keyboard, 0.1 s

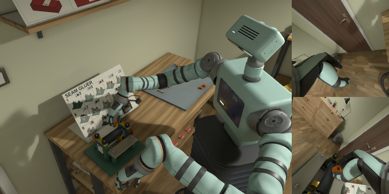R -148 786 813, 0 100 0, -75 0 -67, 14, tips 12 25 104, 20 51 106, 5 51 105. L -60 701 428, 0 100 -1, 97 0 23, 20, tips 13 -16 104, 12 -62 105, 5 -36 62. Base. Camera 992, 0 61 79, 100 0 0

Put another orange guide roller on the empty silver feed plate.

R> a4 f6 s22 q1 x14 L> x1
